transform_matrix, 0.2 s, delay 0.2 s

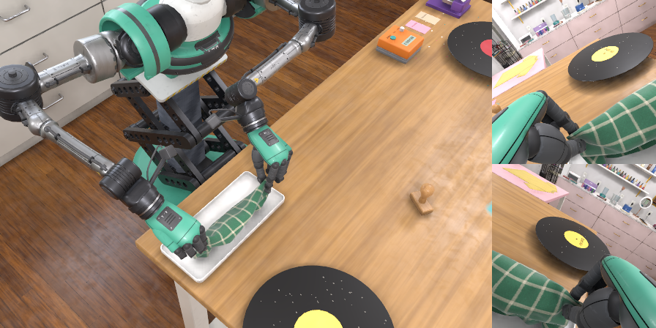R 561 -435 888, 19 22 -96, 98 4 21, 0, tips 15 36 125, 17 51 125, 6 45 63, -10 43 56, -22 42 51. L 556 -221 882, 19 -22 -96, -98 1 -19, 0, tips 16 -38 125, 19 -52 126, 6 -45 63, -10 -43 56, -22 -42 51. Base. Camera 982 -756 1773, -44 47 -77, 73 68 0
right matrix: -0.087 0.978 0.191 0.561 0.975 0.044 0.218 -0.435 0.205 0.205 -0.957 0.888; gripper: 0.000; thumb: 0.015 0.036 0.125; index: 0.017 0.051 0.125; middle: 0.006 0.045 0.063; ring: -0.010 0.043 0.056; little: -0.022 0.042 0.051
left matrix: -0.052 -0.981 0.186 0.556 -0.976 0.010 -0.216 -0.221 0.210 -0.193 -0.958 0.882; gripper: 0.000; thumb: 0.016 -0.038 0.125; index: 0.019 -0.052 0.126; middle: 0.006 -0.045 0.063; ring: -0.010 -0.043 0.056; little: -0.022 -0.042 0.051
base: 0.000 0.000 0.000

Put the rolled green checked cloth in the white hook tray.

right matrix: -0.085 0.979 0.186 0.528 0.976 0.044 0.212 -0.437 0.200 0.199 -0.959 0.854; thumb: 0.016 0.051 0.120; index: 0.019 0.038 0.121; middle: 0.006 0.044 0.063
left matrix: -0.050 -0.982 0.180 0.524 -0.975 0.009 -0.223 -0.221 0.217 -0.187 -0.958 0.848; thumb: 0.016 -0.055 0.119; index: 0.019 -0.038 0.121
